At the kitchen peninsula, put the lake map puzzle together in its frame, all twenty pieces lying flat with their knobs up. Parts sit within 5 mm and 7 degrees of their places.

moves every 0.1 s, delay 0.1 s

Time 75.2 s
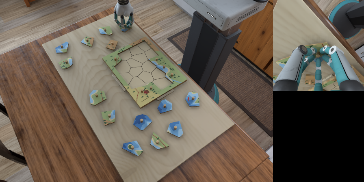C558 R480716498500600500540500408024t500480646i519494647m512516646r488516646l481494647e525562494

R501500500t500501500i499500500m499500500l502500499
Rt500504500i496501500m497497500r502497500l505501499
R501500500t500505500i495501500r503497500
Rt500505500i495501500m497496500r503497500l504502500
Rt500505500i495502500m497496500r503496500l504502500
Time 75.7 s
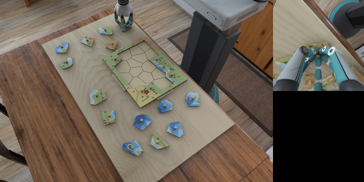C558 R480717498500600500540500408018t500484647i515495647m510514646r490514646l485495646e525563494

Rt500505500i495502500m497496500l504501500
Rt500505500i495502500m497496500r503496500l505501500
Ri494502500m497496500r503496500l505501500
Rt500502499i496501498m498498499r501498499l502501499
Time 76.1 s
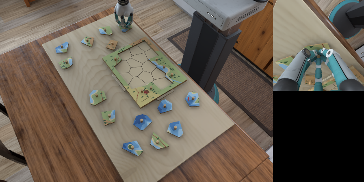C558 R480717498500600500540500408009t500488648i511496648m508511648r492511647l488496648e525563494

Rt500505496i492502494m496494495r504494495l507502495
R501497500t500507495i489503492m494491493r506492493l510503493
R501493500
R501487498500502500500i491503495l509503495
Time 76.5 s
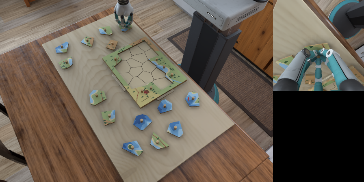C558 R480715498500600500540500408008t500489646i510497647m507510646r493510646l489496646e526562494

R502482494500505500500t500506497r505493496
R504481481500515500500
R506482468500526500500
R508485459500533500500
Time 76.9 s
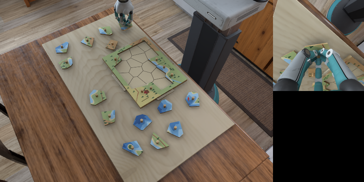C558 R481708490500600500518500402008t500489646i510496647m507510646r493510646l489496646e532557489

R508488454500536500500
R509491453500538500500
R509493454499538500500
R509494454499538500500
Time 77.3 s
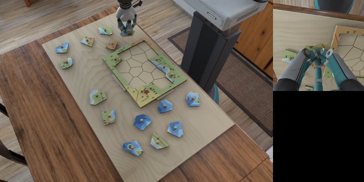C558 R484704472500600501470501405008t500489646i510496647m507510646r493510646l489496646e535554482

R508495454499538500500
R508496453499538500500
R508498453499538500500
R508499454499538500500
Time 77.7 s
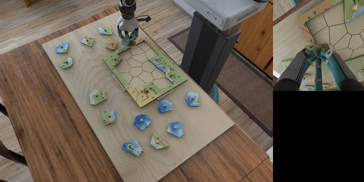C558 R488702448499600501418500442008t500489646i510496647m507510646r493510646l489496646e539554469

R508499453499539500500
R509499452499540500500
R509500452499540500500
R508502452499540500500
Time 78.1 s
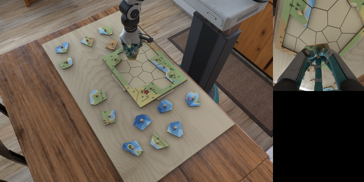C558 R492703426500600501400500498008t500489646i510496647m507510646r493510646l489496646e541557459

R508504452499540500500
R508506452499540500500
R507508455499537500500
R507510461499532500500
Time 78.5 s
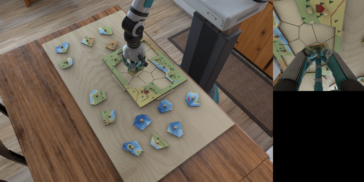C558 R495705407500600501413499549008t500489646i510496647m507510646r493510646l489496646e542561450

R505512473499523500500
R503513485499514500500
R502510495499507500500
R501507500
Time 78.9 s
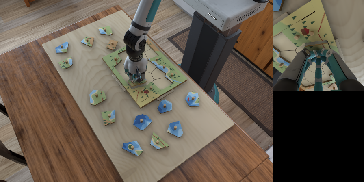C558 R496711396500600501432499573008t500489646i510496647m507510646r493510646l489496646e541567442

R500503501
R500501501
hold
hold
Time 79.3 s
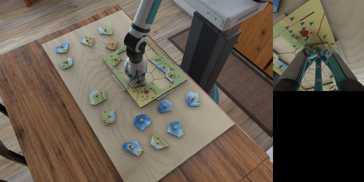C558 R496712396500600500432500573008t500489646i510496647m507510646r493510646l489496646e540569441

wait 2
R500499502
R500499503
hold
R500499502
hold
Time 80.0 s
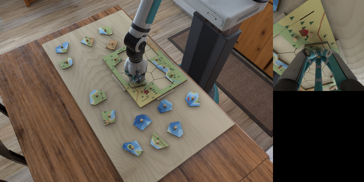C558 R496712396500600500432500573008t500489646i510496647m507510646r493510646l489496646e540569441

hold
R500500501
R500502501
R500503501500501500500
R500504501i491504495r505493495l510502495
R500504500
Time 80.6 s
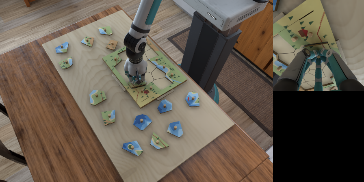C558 R496714396500600500433500574008t500489646i510496647m507510646r493510646l489496646e539570440

R500503498
hold
hold
R500499501
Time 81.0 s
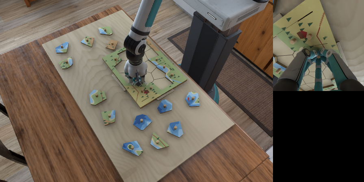C558 R496715396500600501433500574008t500489646i510497647m507510646r493510646l489496647e539571439

hold
hold
R500500501t500504498i493503496m496494497r504495497l507502496
Rt500501499i498501499m499498499r501498499l503501499
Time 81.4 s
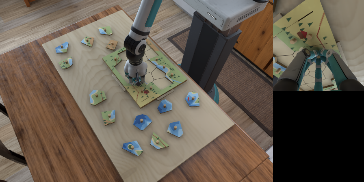C558 R496715396500600500433500574008t500489646i510497647m507510646r493510646l489496647e539571439

R500500501t500499500i501500500m501500500r500501500l499500500
hold
Rt500499500i501500500m501501500r500501500
Rt500499500i501500500r499501500l500499500
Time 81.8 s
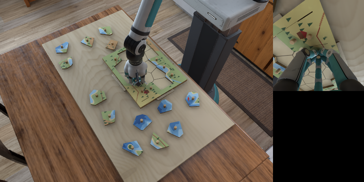C558 R496716396500600500433500574011t500488647i512496647m508511647r492512647l487496647e539571439

Rt500497500i503499500m502503500r498502500l498499500
Rt500494499i508497499m504505499r496505499l493497499
Rt500494500r497505500
Ri505498500m502503500r498503500l496499500
R501498502
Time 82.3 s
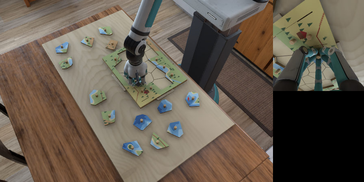C558 R496716395500600500433500574021t500482646i517494646m511515646r489515646l482494646e539571439

R501496502
R500492501
R501486498500499500500
R503482492500498500500
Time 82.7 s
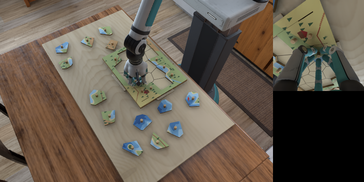C558 R496713395500600500433500574024t500480647i519494647m512516647r488516646l481494647e540569440

R507483479500495500500
R510486466500493500500
R513489456500491500500
R515492451500490500500
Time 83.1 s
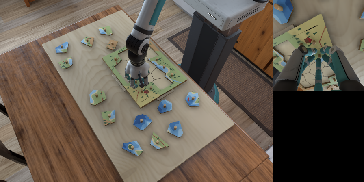C558 R500707384500600501427499568024t500480647i519494647m512516647r488516646l481494647e544570436

R515495450500489500500
R515496451499489500500
R515498451499490500500
R515499450499490500500
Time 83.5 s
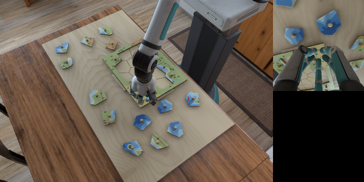C558 R506705361500600501416499555024t500480647i519494647m512516647r488516646l481494647e548578426

R515501450499489500500
R515502450499489500500
R515505450499490500500
R515507453499490500500
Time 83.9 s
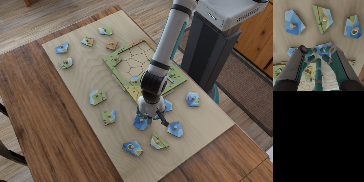C558 R513706338500600501409499541024t500480647i519494647m512516647r488516646l481494647e552593415

R513510458499491500500
R510512466499493500500
R506515480499495500500
R503515492
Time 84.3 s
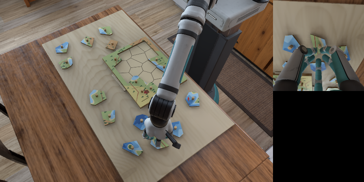C558 R518712321500600501404499529024t500480647i519494647m512516647r488516646l481494647e554613408

R501511499
R500506501
R500502502
R500500502
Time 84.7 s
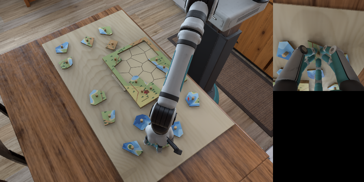C558 R518716319500600500404500528024t500480647i519494647m512516647r488516646l481494647e554616408

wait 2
Rl501500500
R501499502t500504500i496501500m498497500r502497500l504501500
R502500502t500505500i495502500m497496500l505502500
Rt500505500i495502500m497496500r503496500l505502500
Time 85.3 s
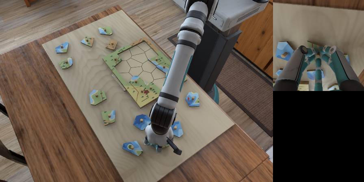C558 R518717319500600500404500528019t500483647i517494647m510514647r489515646l484495647e554616408

Rt500505500i495502500m497496500r503496500l506502500
Rt500505500i494502500m497496500r503496500l506502500
Rt500505500i494502500m497496500r503496500l506502500
Rt500502500i494502499m499499500r503496500l502500499
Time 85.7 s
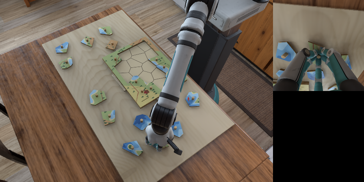C558 R518717319500600500404500528010t500488647i512496648m508511648r492511647l488496648e554616408

Rt500503499i496501498m498497498r501498499l505501498
Rt500506496i492502494m495493494r504494495l509503494
Rt500508495i489503493m493490493r506492493l512504493
R500496502
R500492502m494491495
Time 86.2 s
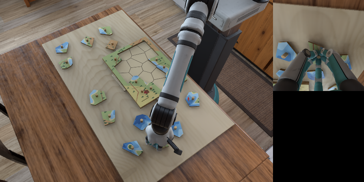C558 R518717319500600500404500528008t500489647i511497647m507510647r493510646l489497647e554616408

R500486504500498500500
R499481508500494500500
R494479518500484500500
R489481530500473500500
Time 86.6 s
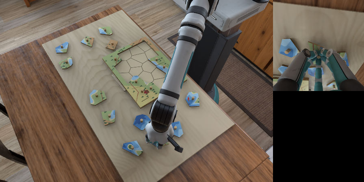C558 R518711321500600500402500521008t500489647i511496647m507510647r493510646l489497647e554606410

R486484539500464500500
R484487545500459500500
R484490546501457500500
R483492546501457500500
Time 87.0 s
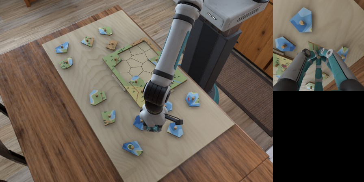C558 R512706336499600499404499474008t500489647i511496647m507510647r493510646l489497647e551591416

R483493546501456500500
R483494546500456500500
R483496546500456500500
R483497546501456500500
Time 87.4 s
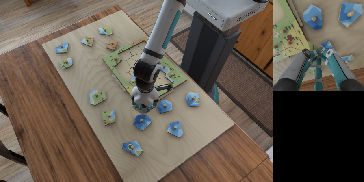C558 R503703358500600499447499415008t500489647i511496647m507510647r493510646l489497647e547576428

R483498546501456500500
R483499546500457500500
R483500546500457500500
R483501546501456500500
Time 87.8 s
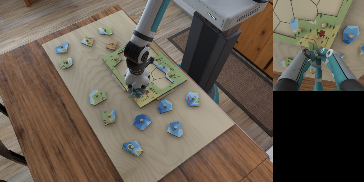C558 R496703378500600499511499401008t500489647i511496647m507510647r493510646l489497647e543569437

R484503545501457501500
R484505544500458501500
R485507540500462500500
R487510536501467500500
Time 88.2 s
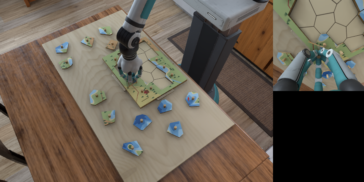C558 R488705397500600499568499427008t500489647i511496647m507510647r493510646l489497647e538567445

R491513526501476500500i490504494m493491494r505492495l511503494
R495514516500485500500
R498511508500493500500
R500507503500498501500
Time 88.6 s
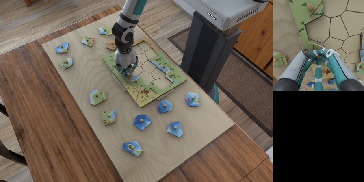C558 R485711407501600500588499452008t500489647i511497647m507510647r493510646l489497647e534569447

R501503501
R501501501
hold
hold
